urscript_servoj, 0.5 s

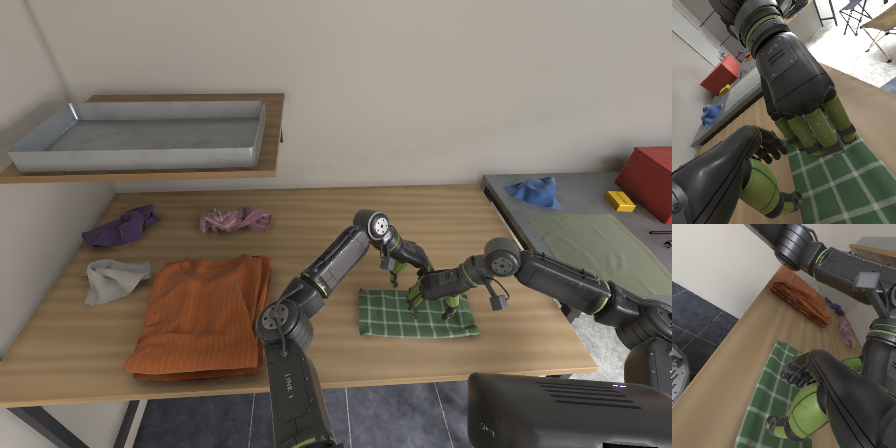R joints 90 38 -79 102 104 -64 -18, 452 -42 64, 0 3 -100, 18 98 3, 54, tips 15 12 124, 21 81 125, 4 82 125, -13 82 122, -28 84 109. L joints 86 16 -70 64 104 -76 -42, 552 -12 65, 0 -4 -100, -3 100 -4, 55, tips 15 -12 124, 21 -82 125, 4 -82 125, -12 -82 122, -28 -84 109. Torso joints 237. Base. Camera -47 225 777, 76 -6 -65, -6 -100 1
servoj([1.5741, 0.6716, -1.3763, 1.7767, 1.8153, -1.1167, -0.3099]) # right
rq_move(110) # right
set_thumb([0.015, 0.012, 0.124]) # right
set_index([0.021, 0.081, 0.125]) # right
set_middle([0.004, 0.082, 0.125]) # right
set_ring([-0.013, 0.082, 0.122]) # right
set_little([-0.028, 0.084, 0.109]) # right
servoj([1.5067, 0.2830, -1.2162, 1.1207, 1.8169, -1.3300, -0.7391]) # left
rq_move(109) # left
set_thumb([0.015, -0.012, 0.124]) # left
set_index([0.021, -0.082, 0.125]) # left
set_middle([0.004, -0.082, 0.125]) # left
set_ring([-0.012, -0.082, 0.122]) # left
set_little([-0.028, -0.084, 0.109]) # left
set_torso([0.237])
set_base([0.000, 0.000, 0.0000])

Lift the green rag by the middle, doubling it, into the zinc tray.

servoj([1.5155, 0.6059, -1.4419, 1.7392, 1.7845, -1.0581, -0.4004]) # right
rq_move(109) # right
set_ring([-0.013, 0.081, 0.122]) # right
set_little([-0.028, 0.083, 0.109]) # right
servoj([1.4515, 0.1901, -1.2510, 0.9978, 1.8141, -1.3283, -0.9004]) # left
set_torso([0.239])
set_base([0.000, 0.000, 0.0001])
